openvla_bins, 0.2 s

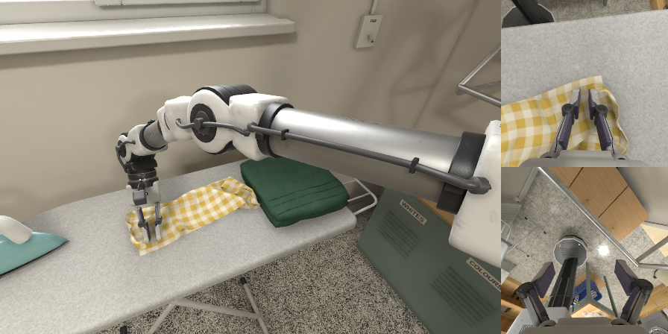R 889 -128 412, -4 76 64, 94 26 -24, 96. L -242 165 658, 9 98 19, -97 13 -21, 14. Camera 1461, 4 -76 -64

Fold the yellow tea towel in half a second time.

128 128 128 128 128 128 255 138 123 136 128 128 128 37
